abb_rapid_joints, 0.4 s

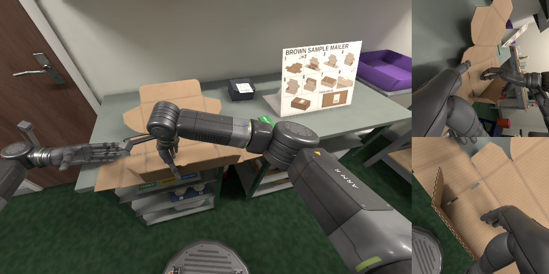R joints 78 -4 -81 86 64 -91 52, 371 141 882, -34 -24 -91, 74 53 -42, 96, tips 15 -12 123, 21 104 125, 4 107 125, -13 107 121, -28 104 102. L joints 7 60 0 74 140 -95 22, 352 374 943, -42 -90 13, -78 43 46, 96, tips 17 30 115, 27 -144 97, 5 -156 100, -18 -147 95, -38 -123 85. Torso joints 269. Base. Head 3 45. Camera 98 6 1357, 66 4 -75, 6 -100 0
T_ROB_R: MoveAbsJ [78.0,-4.2,-81.3,86.1,64.2,-90.9,51.7], vmax, fine, tool0;
T_ROB_R: g_MoveTo 96.0;
T_ROB_R: Set_thumb [14.9,-12.5,122.9];
T_ROB_R: Set_index [21.0,104.1,124.8];
T_ROB_R: Set_middle [4.0,107.1,125.5];
T_ROB_R: Set_ring [-12.5,106.6,121.1];
T_ROB_R: Set_little [-28.1,104.5,102.1];
T_ROB_L: MoveAbsJ [7.2,59.9,-0.2,74.3,139.6,-94.7,21.7], vmax, fine, tool0;
T_ROB_L: g_MoveTo 96.0;
T_ROB_L: Set_thumb [16.7,30.0,114.8];
T_ROB_L: Set_index [26.7,-144.0,96.6];
T_ROB_L: Set_middle [4.6,-155.5,99.8];
T_ROB_L: Set_ring [-18.3,-147.2,95.1];
T_ROB_L: Set_little [-37.8,-123.0,84.8];
Set_torso [269.3];
Set_base [0.0,0.0,0.0];
Set_head [3.2,45.3];

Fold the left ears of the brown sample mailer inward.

T_ROB_R: MoveAbsJ [77.1,-4.6,-81.9,83.9,65.1,-90.8,50.3], vmax, fine, tool0;
T_ROB_R: Set_thumb [15.0,-8.2,124.0];
T_ROB_R: Set_index [21.1,105.8,124.5];
T_ROB_R: Set_middle [6.0,125.5,120.8];
T_ROB_R: Set_ring [-12.6,106.5,121.1];
T_ROB_L: MoveAbsJ [25.2,54.4,-10.2,56.0,140.4,-102.4,35.1], vmax, fine, tool0;
T_ROB_L: Set_thumb [16.6,31.4,114.0];
T_ROB_L: Set_index [27.1,-146.4,93.1];
T_ROB_L: Set_middle [4.5,-156.8,98.0];
T_ROB_L: Set_ring [-18.3,-147.2,95.2];
Set_base [0.1,-0.2,0.0];
